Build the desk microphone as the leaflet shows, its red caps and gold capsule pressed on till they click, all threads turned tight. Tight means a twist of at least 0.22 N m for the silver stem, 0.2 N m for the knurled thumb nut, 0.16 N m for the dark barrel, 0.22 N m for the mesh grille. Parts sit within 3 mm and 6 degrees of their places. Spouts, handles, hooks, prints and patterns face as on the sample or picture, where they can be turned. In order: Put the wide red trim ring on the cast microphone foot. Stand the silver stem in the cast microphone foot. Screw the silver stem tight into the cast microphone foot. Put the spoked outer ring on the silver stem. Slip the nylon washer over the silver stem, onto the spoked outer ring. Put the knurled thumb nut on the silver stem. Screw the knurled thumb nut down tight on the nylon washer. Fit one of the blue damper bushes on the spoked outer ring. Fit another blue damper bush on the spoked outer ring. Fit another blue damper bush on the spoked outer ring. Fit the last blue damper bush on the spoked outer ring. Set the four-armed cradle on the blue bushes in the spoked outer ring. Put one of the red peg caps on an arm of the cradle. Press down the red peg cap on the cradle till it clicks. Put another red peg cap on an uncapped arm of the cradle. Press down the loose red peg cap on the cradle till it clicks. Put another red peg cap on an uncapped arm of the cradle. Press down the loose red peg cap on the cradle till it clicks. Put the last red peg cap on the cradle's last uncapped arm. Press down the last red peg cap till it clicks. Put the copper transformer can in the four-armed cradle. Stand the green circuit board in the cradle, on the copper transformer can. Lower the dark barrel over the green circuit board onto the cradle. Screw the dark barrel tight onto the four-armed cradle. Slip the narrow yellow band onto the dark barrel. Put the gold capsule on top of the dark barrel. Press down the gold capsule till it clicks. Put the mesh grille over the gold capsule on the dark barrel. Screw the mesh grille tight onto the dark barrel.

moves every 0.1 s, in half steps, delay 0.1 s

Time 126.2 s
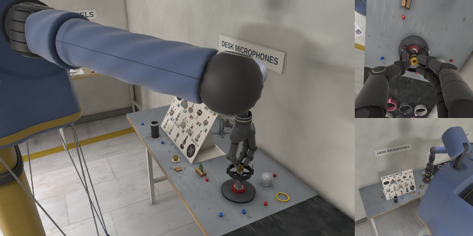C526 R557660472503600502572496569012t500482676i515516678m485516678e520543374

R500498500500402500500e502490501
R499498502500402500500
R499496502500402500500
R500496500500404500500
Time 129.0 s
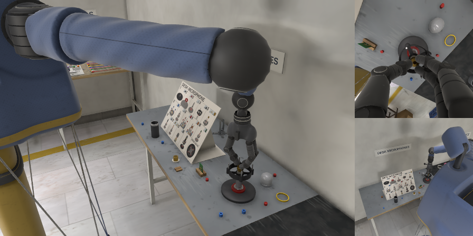C526 R557661473504600498584495446004t500486676i515513678m485513677e525534380

R495514502500554500500e504510508
R497514503502580501500e505510510
R497514503502594501500e504512508
R497512503502600501500e501516503
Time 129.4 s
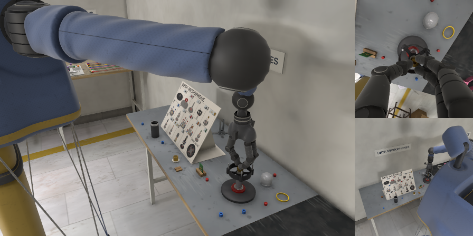C526 R557662473504600497563495423003t500487675i515512677m485512675e525534382

R497512501502604501500e500514500
R497512501503606499500
R497512501503606499500
R499512502503606499500
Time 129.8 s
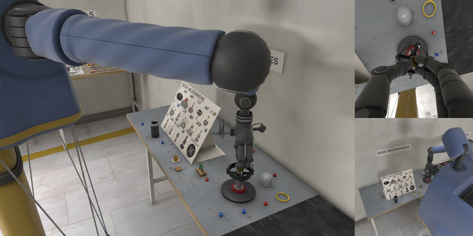C526 R558662473501600496496496400003t500487675i515512678m485512675e526536383

R499512502501604498500e497514497
R500514500501604498500e496510494
R500512500501606498500
R498512499501606498500
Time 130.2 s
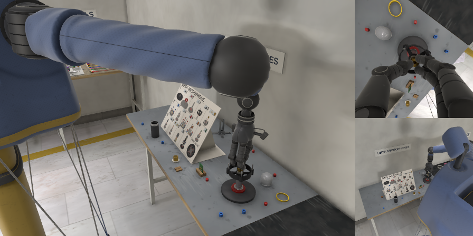C526 R558662473498600496437496423002t500488675i515513678m485512675e525537382

R498512499501606498500
R498512499501606498500e490514486
R499512497501606498500e490512486
R499512497499604497500e492508486
